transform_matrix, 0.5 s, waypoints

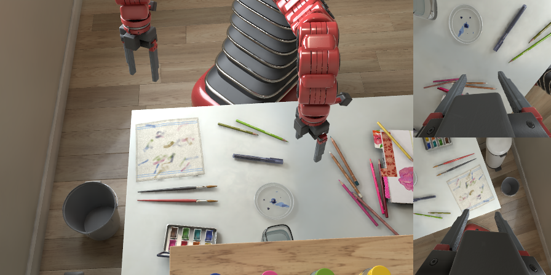R 641 121 238, 20 13 -97, 32 -94 -6, 58. L 477 546 133, -2 8 -100, -34 -94 -7, 71. Camera 1017 752 1110, -34 -37 -86, -68 73 -5
right matrix: 0.926 0.322 0.196 0.641 0.302 -0.945 0.127 0.121 0.226 -0.058 -0.972 0.238; gripper: 0.058
left matrix: 0.942 -0.336 -0.021 0.477 -0.333 -0.939 0.084 0.546 -0.048 -0.072 -0.996 0.133; gripper: 0.071

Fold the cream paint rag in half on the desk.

right matrix: 0.870 0.425 0.250 0.637 0.388 -0.903 0.187 0.124 0.305 -0.066 -0.950 0.218; gripper: 0.052
left matrix: 0.871 -0.490 -0.029 0.505 -0.483 -0.866 0.132 0.524 -0.089 -0.101 -0.991 0.128; gripper: 0.066
